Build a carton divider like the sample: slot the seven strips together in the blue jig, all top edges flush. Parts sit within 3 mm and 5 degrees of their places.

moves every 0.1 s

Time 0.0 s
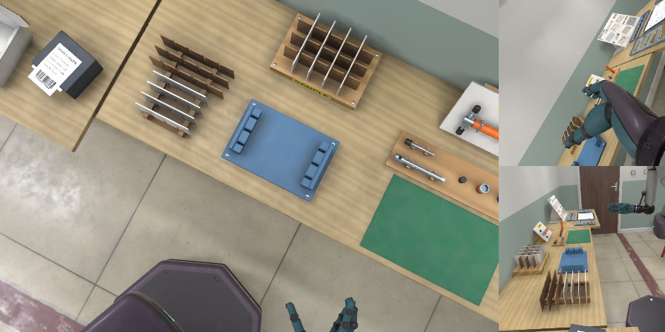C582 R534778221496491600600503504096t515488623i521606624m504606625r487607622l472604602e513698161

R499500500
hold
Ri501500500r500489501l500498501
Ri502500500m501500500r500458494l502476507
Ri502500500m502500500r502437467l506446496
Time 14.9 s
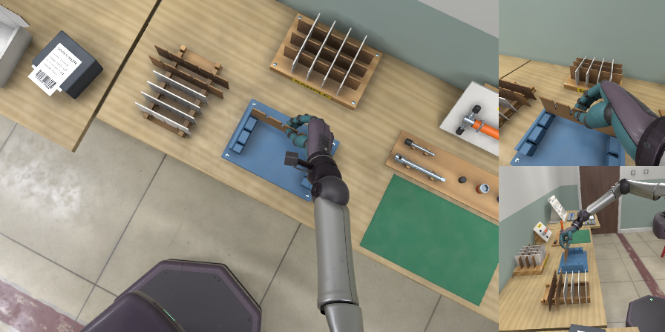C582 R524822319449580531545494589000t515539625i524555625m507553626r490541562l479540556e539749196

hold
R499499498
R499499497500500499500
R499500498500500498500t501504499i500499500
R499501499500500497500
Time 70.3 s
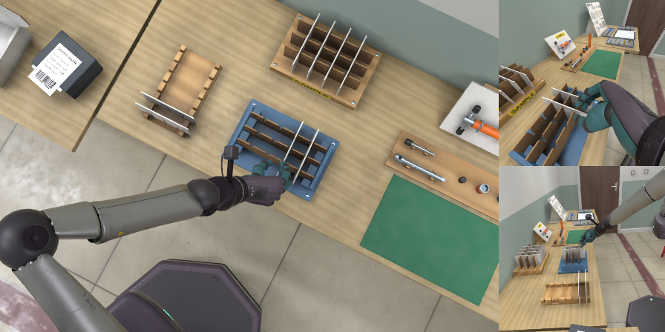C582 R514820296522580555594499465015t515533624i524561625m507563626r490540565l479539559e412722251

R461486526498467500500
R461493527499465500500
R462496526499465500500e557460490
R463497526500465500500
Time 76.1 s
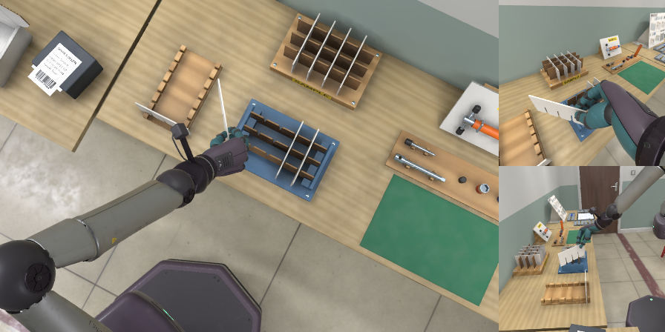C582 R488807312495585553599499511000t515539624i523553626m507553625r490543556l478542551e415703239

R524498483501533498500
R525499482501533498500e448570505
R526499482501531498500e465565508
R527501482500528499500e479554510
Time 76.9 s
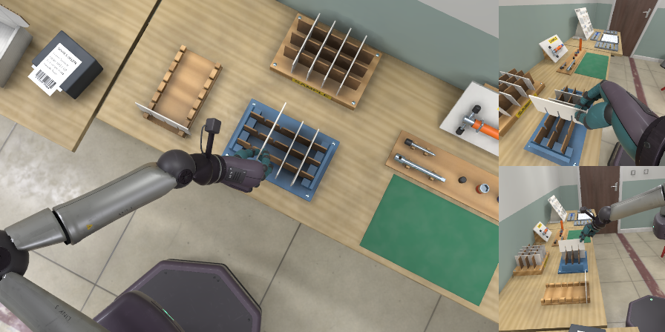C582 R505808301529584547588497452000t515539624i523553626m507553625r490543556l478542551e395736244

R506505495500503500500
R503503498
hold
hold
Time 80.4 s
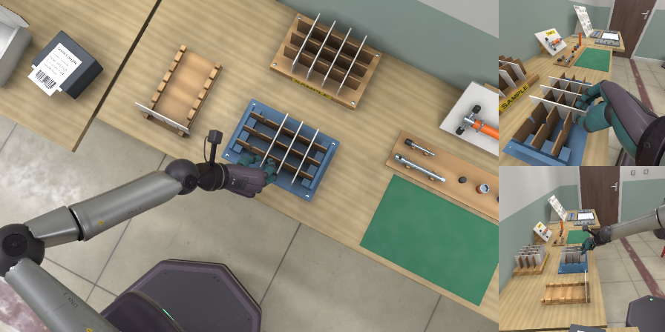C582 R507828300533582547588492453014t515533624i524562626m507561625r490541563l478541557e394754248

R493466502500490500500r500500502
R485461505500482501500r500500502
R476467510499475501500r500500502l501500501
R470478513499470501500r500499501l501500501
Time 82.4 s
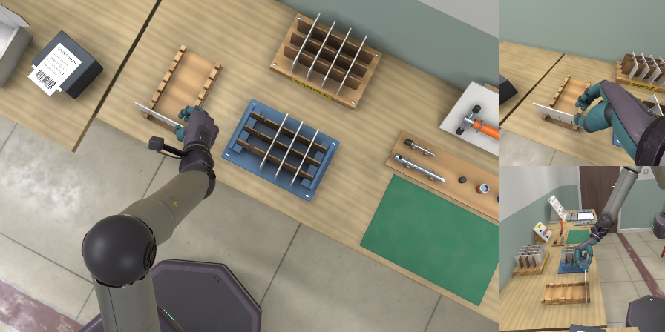C582 R459820322453585526548499588014t515533624i524562626m507561625r490540566l479539560e454700248

R500505499500498500500
hold
hold
hold
R500506499
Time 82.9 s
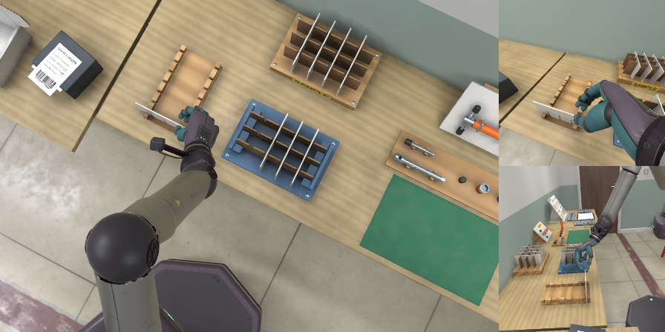C582 R459821322453585525546499589014t515533624i524562626m507561625r490540566l479539560e455701249

R500512499500500501500
R500516498
R500516498
R500515498500501500500
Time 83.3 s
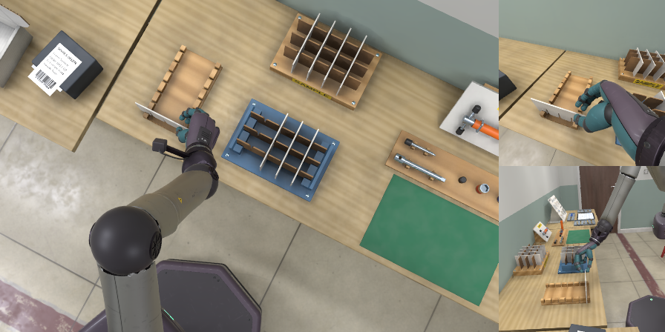C582 R459826322452584525546500589014t515533624i524562626m507561625r490540566l479539560e455704252

R500514499
R500509499
R500504499500500500500
hold
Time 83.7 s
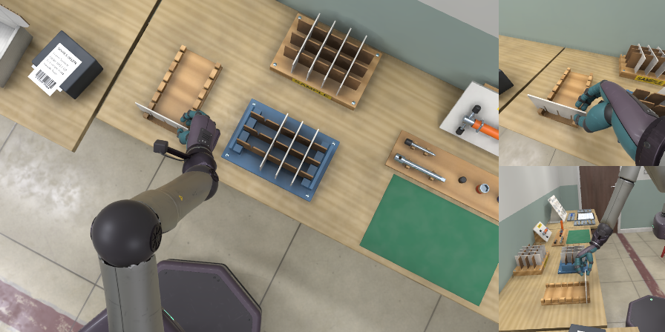C582 R459830322452584525547500588014t515533624i524562626m507561625r490540566l479539560e455707254

hold
hold
Rt500505500i500494500m500495500
hold
Rt500505500i500493499m500495500
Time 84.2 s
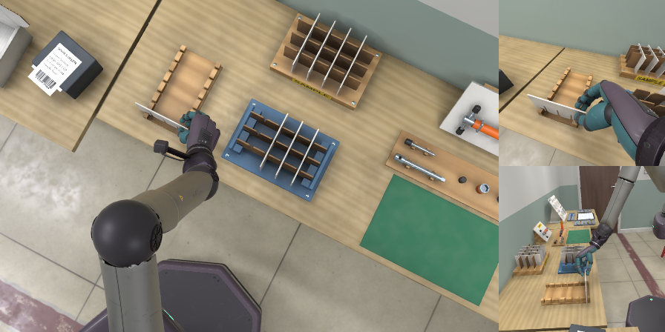C582 R459830322452584525547500588009t515535624i524559626m507559625r490540566l479539560e455707254

Rt500504500i500493499m500494500
Rt500504500m500495500
Rt500502499i500499499m499499499
Rt500507497i499499499m499499498r500501499l500500498
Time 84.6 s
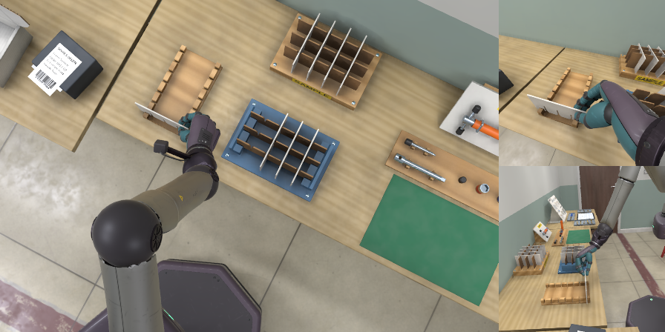C582 R459830322452584525547500588000t515538625i524553626m507553626r490540566l479539560e455707254

Rt501510496i499497498m499498497r500500497l501500497
Rt501508497m500497498
Rt501507498r500500497l501501497
R500496499r500500497
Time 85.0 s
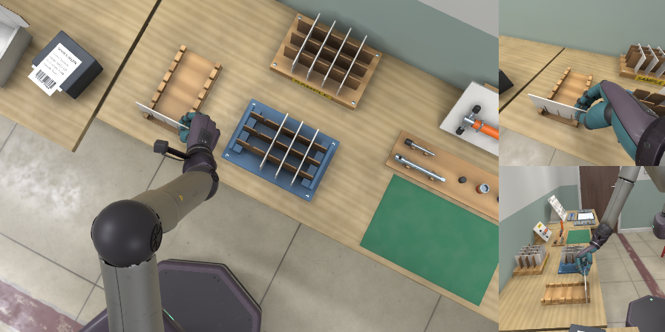C582 R459830322452584525547500588000t515540624i524554625m506554624r490540563l479539557e455707254

R500489499m500497499r500500497l501501498
R500478499r500500497l500500498e499484488
R500465498
R502455497500503500500i499495499r500501497l500500498
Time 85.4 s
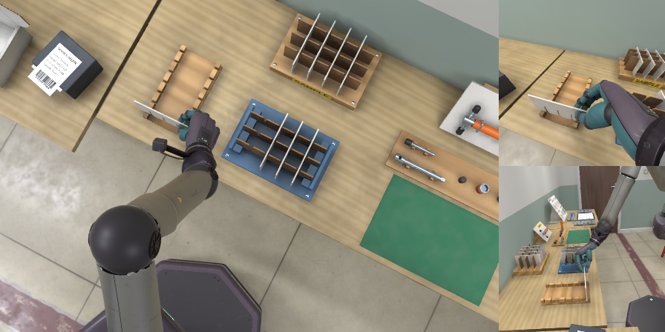C582 R459824322452584525547500588000t515540624i524554625m507554625r490540559l479540554e455703251

R507449494500508500500
R513454491500516500500
R520467487500524499500r499501499l500501499
R523481485500529499500
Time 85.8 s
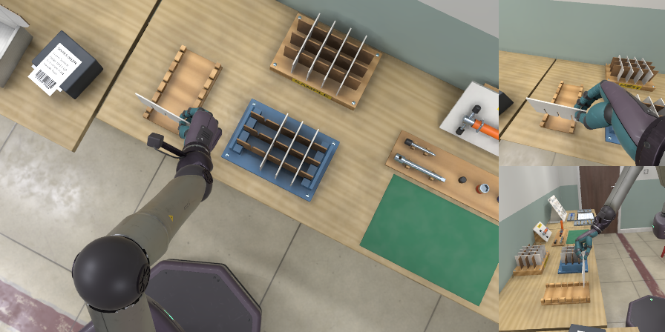C582 R463809320457584532560500580000t515539624i524553625m507554625r490541557l479540552e452691240

R524490485500532499500e443500492
R524495485501533499500r500501499l500501499e436508496
R523497486501534499500
R522498486501534498500
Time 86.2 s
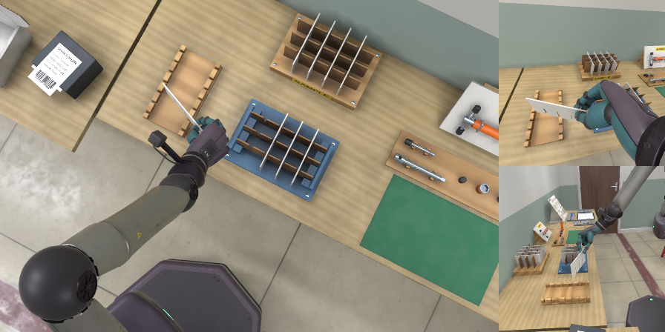C582 R472807316472585545585500553000t515539624i524553625m507554625r490542556l478542551e433692237

R521498487501534498500
R520498488501534498500
R520498489501534499500
R520498490501533499500
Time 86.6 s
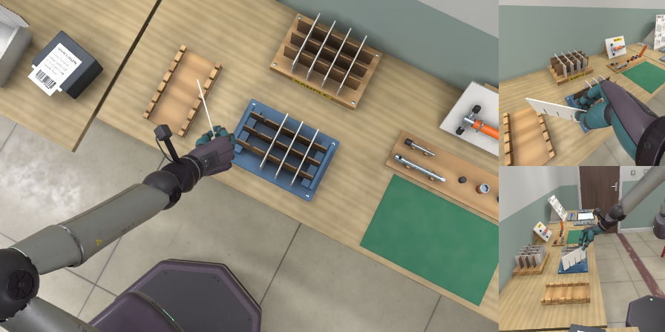C582 R480807312493585553599499516000t515539624i524553625m507554625r490542556l478542551e409704236

R521499490501533499500
R521499489501533498500e453565502
R522500489501532498500e466562506
R523500489501530498500
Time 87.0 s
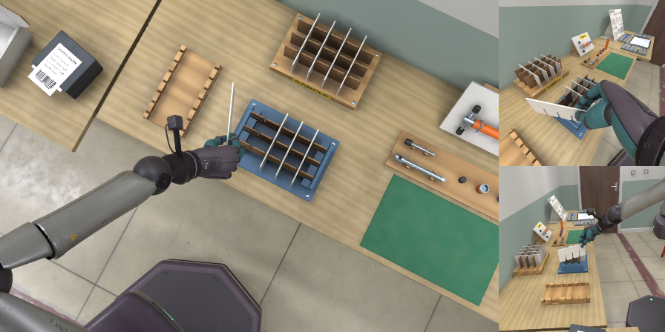C582 R488807309514584552597498478000t515539624i524553625m507554625r490542556l478542551e393723237

R523502489500526499500
R520504490500520499500
R517505492500515500500
R512505494500509500500
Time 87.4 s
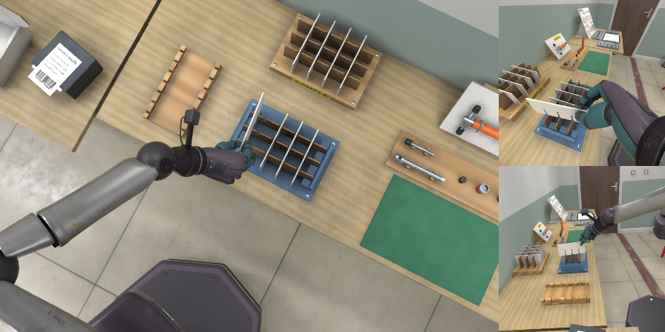C582 R495808306528584547588497453000t515539624i524553625m507554625r490542556l478542551e391735241

R508505496500505500500
hold
R502502498
hold
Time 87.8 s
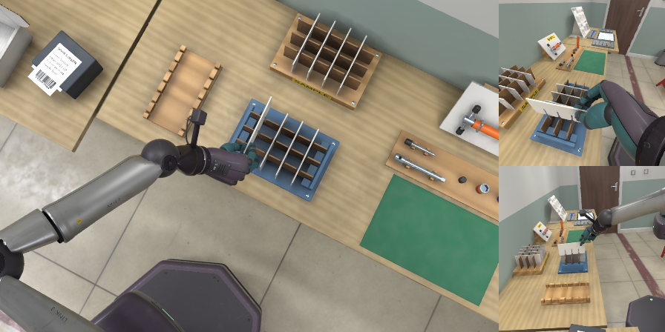C582 R497809305530584545586497449000t515539624i524553625m507554625r490542556l478542551e392737242

Ri498495498m500498500r500501499
hold
hold
R500502499501501500500
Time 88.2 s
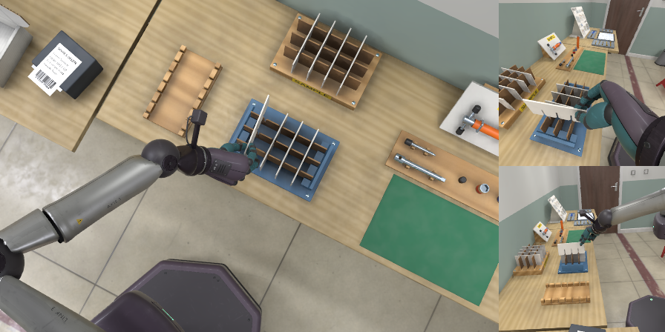C582 R497809305530584545586497449000t515539624i523553625m507555626r490543556l478542551e392737242

R500506499502503500500
R500509499
R501512500502502501500
R501516500501501501500
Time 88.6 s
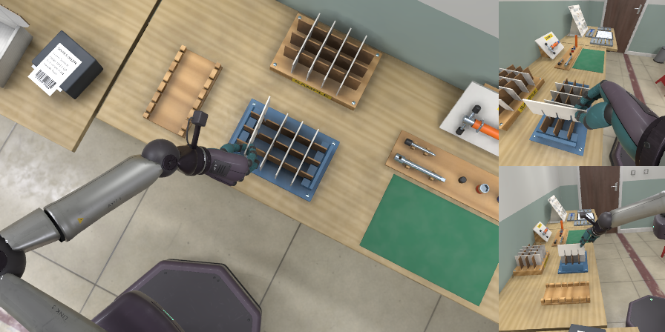C582 R497812305531583546585498447000t515539624i523553625m507555626r490543556l478542551e392740243

R501520499i499496498m499497498
R500522498
R500521499
R500519499
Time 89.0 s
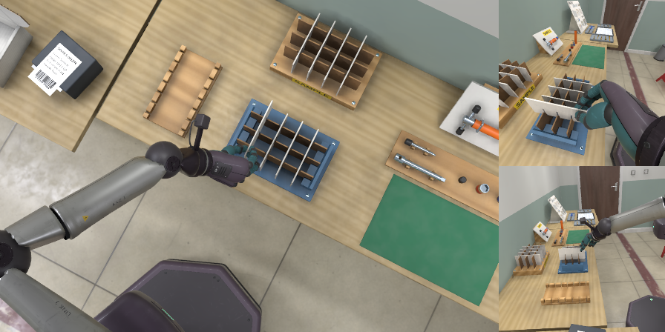C582 R498819305531583546585498447000t515539624i523553625m506554625r490543556l478542551e392744244

R500518499
R500519499
R500520498
R500518499
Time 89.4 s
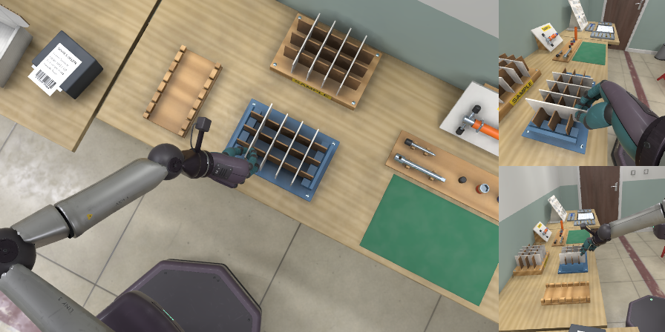C582 R498826305531583546585498447000t515539624i523553625m506554625r490543556l478542551e393748246

R500513499
R500507499
hold
hold
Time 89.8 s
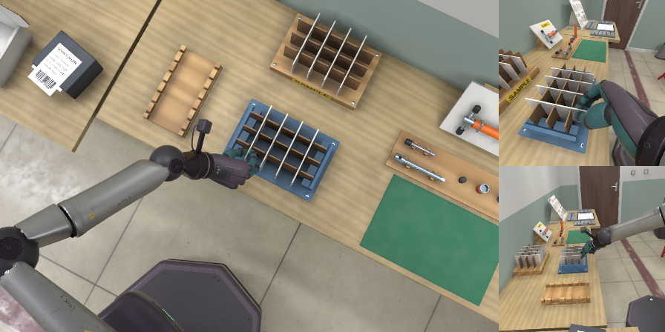C582 R498829305531583546585498447000t515539624i523553625m506554625r490543556l478542551e393751246

hold
R501502498502500499500
R501504497504499498500
R501505496504499498500
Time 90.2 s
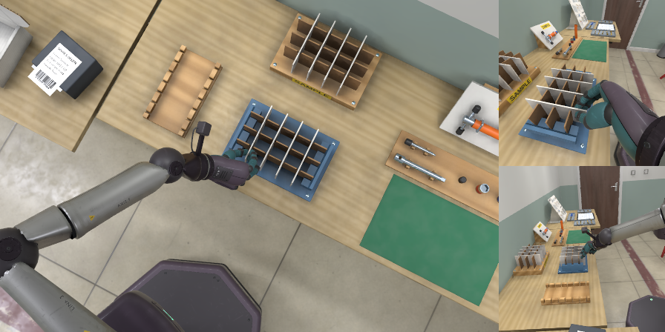C582 R498830305532581549585499447000t515539624i523553625m506554625r490543556l478542551e392752246

R500505496503499498500
R501504496502500499500
R501503497
hold
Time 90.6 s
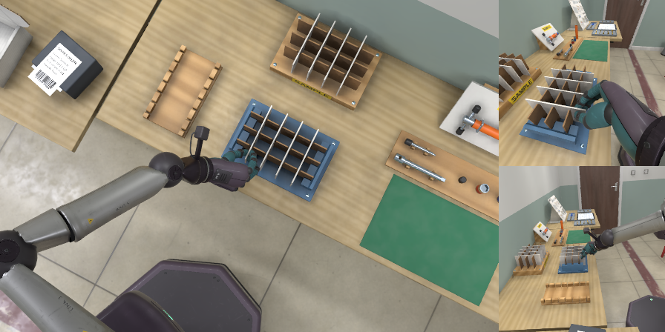C582 R498830304532580551585499448000t517539624i523553625m506554625r490543556l478542551e391754245

hold
Re501497501
Rt498508498m500498500e508487506
Re511478508
R501502498e514473509
